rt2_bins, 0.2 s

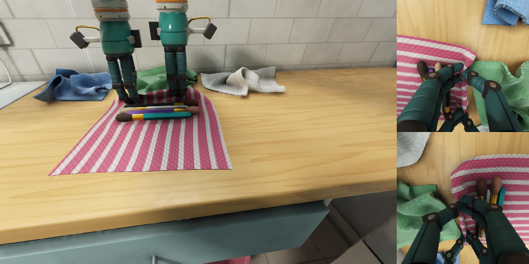R 582 -44 916, -1 0 -100, -99 10 1, 0, tips 0 -5 145, 12 6 146, -12 6 146. L 591 65 903, -1 0 -100, 100 -10 -1, 0, tips 0 6 147, 12 -6 148, -12 -6 148. Base. Head -11 35. Camera 195 -17 1059, 80 -16 -57, -19 -98 0

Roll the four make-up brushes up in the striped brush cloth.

0 128 128 128 128 128 128 255 128 128 128 128 128 128 128 128 128 128 128 128 128 128 128 255 128 119 121 128 135 123 128 135 123 128 128 128 128 128
